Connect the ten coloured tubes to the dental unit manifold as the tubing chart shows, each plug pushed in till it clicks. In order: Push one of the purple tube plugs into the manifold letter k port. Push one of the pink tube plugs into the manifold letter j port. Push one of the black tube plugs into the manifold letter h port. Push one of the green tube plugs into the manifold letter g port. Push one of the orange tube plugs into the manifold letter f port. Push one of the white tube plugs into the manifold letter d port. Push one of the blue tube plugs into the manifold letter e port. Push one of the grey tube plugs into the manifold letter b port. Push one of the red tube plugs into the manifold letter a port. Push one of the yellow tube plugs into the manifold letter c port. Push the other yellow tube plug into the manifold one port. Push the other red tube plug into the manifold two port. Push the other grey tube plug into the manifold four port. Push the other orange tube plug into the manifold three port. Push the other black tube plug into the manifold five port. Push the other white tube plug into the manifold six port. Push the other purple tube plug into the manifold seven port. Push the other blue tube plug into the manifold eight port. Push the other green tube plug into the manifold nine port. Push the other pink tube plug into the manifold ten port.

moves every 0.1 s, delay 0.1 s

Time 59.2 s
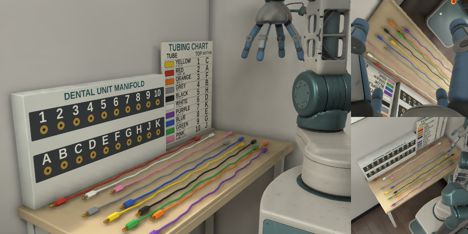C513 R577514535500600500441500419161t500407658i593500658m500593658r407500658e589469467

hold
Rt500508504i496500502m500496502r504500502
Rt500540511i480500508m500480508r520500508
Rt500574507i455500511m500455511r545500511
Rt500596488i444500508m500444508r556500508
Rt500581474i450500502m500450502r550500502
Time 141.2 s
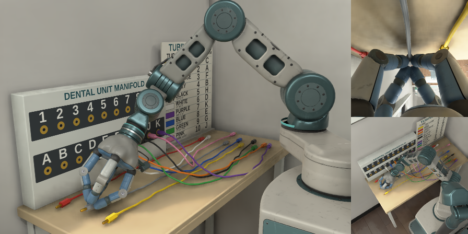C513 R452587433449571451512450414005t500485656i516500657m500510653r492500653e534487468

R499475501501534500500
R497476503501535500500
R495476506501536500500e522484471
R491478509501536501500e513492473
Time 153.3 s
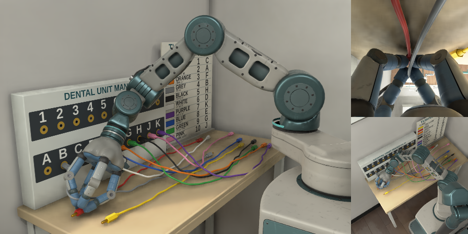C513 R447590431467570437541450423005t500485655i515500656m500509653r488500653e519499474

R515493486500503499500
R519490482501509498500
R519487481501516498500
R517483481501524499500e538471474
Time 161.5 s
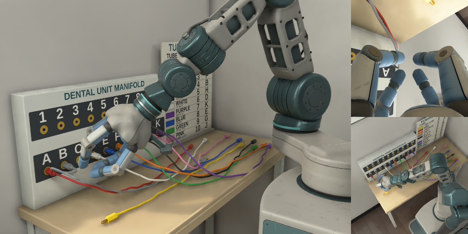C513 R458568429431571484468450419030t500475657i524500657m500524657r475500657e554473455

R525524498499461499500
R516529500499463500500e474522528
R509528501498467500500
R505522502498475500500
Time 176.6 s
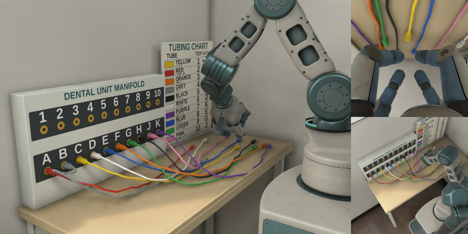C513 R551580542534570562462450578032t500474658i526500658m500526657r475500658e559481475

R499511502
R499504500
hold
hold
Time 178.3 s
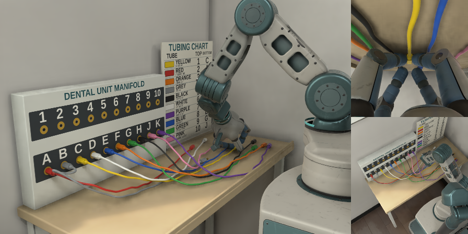C513 R552592546538571559468450581009t500483656i517500657m500511654r491500653e551488481

Rt500517491i473500484m500480488r520500488
R500498500t500521487i467500477m500477483r523500483
R500495500t500522487i466500476m500476482r524500482
R500491499
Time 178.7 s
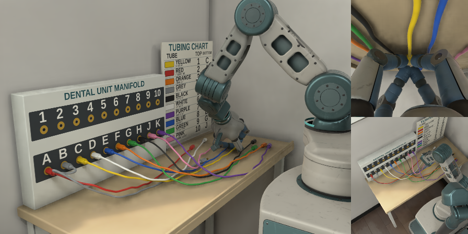C513 R552590546538571559469450581007t500485656i515500657m500510653r493500652e552488481

R499488498
R495480494
R491471489
R485463481501497500500
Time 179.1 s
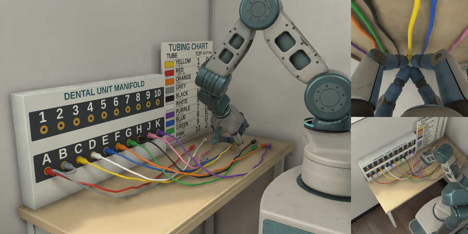C513 R550583543538571559468450581006t500485656i515500657m500510653r493500652e555483477

R480458474501494500500
R474458467500491500500
R470460462500488499500
R467465458500484499500
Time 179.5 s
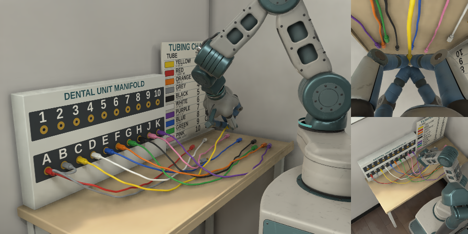C513 R540565530530571564458449575006t500485655i515500657m500510653r493500652e563474466

R465469456500481499500
R464473454500480499500
R462476454500480499500
R460479453500480500500
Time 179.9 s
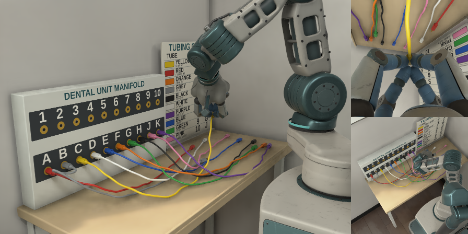C513 R524553511511571570438449560006t500485655i515500657m500510653r493500652e569470460

R459482453500480500500
R458485452500479499500e493501490
R458486452500479499500e490501489
R459488453500479500500e488501489
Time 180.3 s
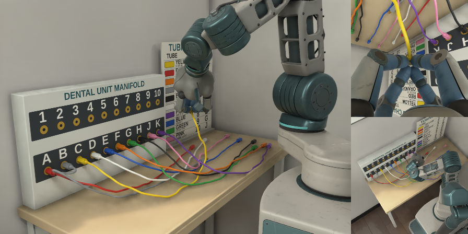C513 R506546492490571570423450539006t500485655i515500657m500510653r493500652e567470456

R456490454500479500500
R456491454500480500500
R456492454500479500500
R455494455500479501500
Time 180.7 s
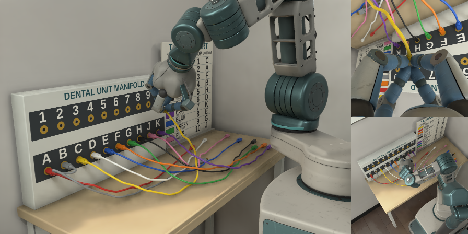C513 R487542472470571564415450515006t500485655i515500657m500510653r493500652e560470452

R454496457500479501500t500518489i469500479m500479485r520500485
R453498457500479500500t500521488i466500476m500476483r523500483
R452499458499480500500
R451501459499482501500
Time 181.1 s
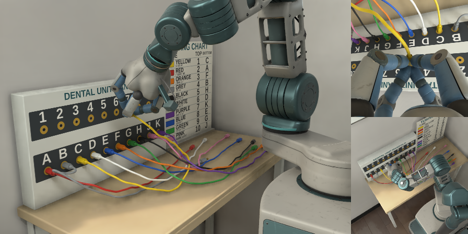C513 R467541454453571552414450489006t500485656i515500657m500510653r493500652e551471446

R449503462500484501500
R448506467500488501500
R450508473499491501500
R457510483
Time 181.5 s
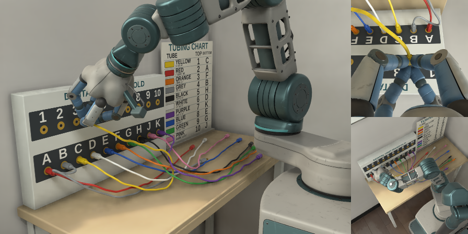C513 R445543439444571543417450474006t500486656i515500657m500510653r493500652e538475438

R465510492500498501500
R475508498
R485506502
R494502503
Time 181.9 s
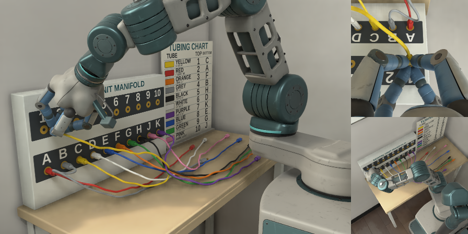C513 R434547437443571542418450473006t500486656i515500657m500510653r493500652e529479434

hold
R500500500
hold
hold
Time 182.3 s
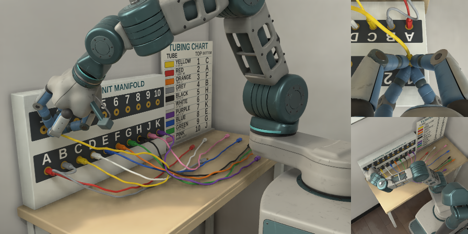C513 R433547438443570542418449473006t500486656i515500657m500510653r493500652e529479434

Rt500518490i470500480m500479486r520500486
Rt500517490i471500481m500481487r518500487
Rt500513493i476500486m500486491r514500491
Rt500508496i484500491m500493496r506500496
